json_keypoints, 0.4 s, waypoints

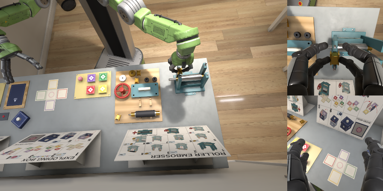R 567 -45 265, 55 56 -62, 74 -67 5, 126, tips 18 -74 147, 18 74 147, -18 74 147, -18 -74 147. L 295 652 175, -10 -4 -99, -36 93 0, 30, tips 19 23 147, 18 -23 146, -18 -17 146, -18 16 146. Base. Camera 711 693 918, -29 -21 -94, -31 94 -12
{"right": {"points": [500.6, -112.1, 339.5, 512.9, 4.3, 261.7, 620.6, -94.2, 268.7], "thumb": [18.4, -73.8, 146.7], "index": [18.4, 73.7, 146.7], "middle": [-18.4, 73.7, 146.7], "ring": [-18.4, -73.7, 146.7]}, "left": {"points": [307.6, 657.6, 294.7, 286.2, 675.5, 175.3, 304.0, 628.9, 175.5], "thumb": [18.5, 22.8, 146.6], "index": [18.4, -23.1, 146.1], "middle": [-18.4, -17.3, 145.5], "ring": [-18.4, 15.6, 145.5]}, "base": [0.0, 0.0, 0.000]}

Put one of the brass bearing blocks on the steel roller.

{"right": {"points": [500.3, -112.1, 339.6, 512.7, 4.2, 261.9, 620.3, -94.3, 268.8]}, "left": {"points": [299.4, 653.5, 287.6, 286.8, 675.5, 167.7, 304.6, 628.6, 167.7], "thumb": [18.5, 22.7, 146.4], "index": [18.4, -23.4, 146.2], "middle": [-18.4, -0.1, 138.2], "ring": [-18.4, -1.5, 138.3]}, "base": [0.1, 0.0, 0.000]}
